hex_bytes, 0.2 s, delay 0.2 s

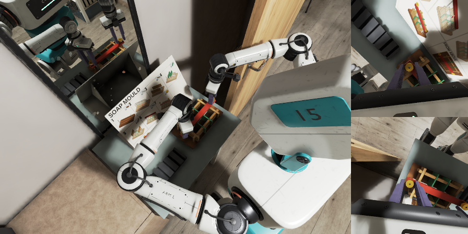R 138 905 567, 0 100 0, -42 0 -91, 37. L -12 908 390, 0 100 1, -32 -1 95, 37. Base. Camera 1856, -5 89 46, 100 5 0

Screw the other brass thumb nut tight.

8037FD7F97FD80279DD678007FE7FB7F47FD7A7D3F800800800
